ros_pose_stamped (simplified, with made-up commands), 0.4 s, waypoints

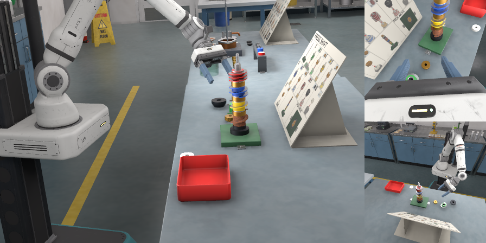R 607 171 927, 55 -53 -65, -70 -72 0, 75. Camera 1006 -1502 1383, -29 90 -33, 96 29 -7
pose: {position: {x: 0.6066, y: 0.1711, z: 0.9270}, orientation: {x: 0.840, y: -0.342, z: 0.389, w: 0.159}}
gripper: {position: 0.0745}

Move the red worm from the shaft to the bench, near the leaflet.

pose: {position: {x: 0.6657, y: 0.0376, z: 0.9919}, orientation: {x: 0.840, y: -0.342, z: 0.390, w: 0.159}}
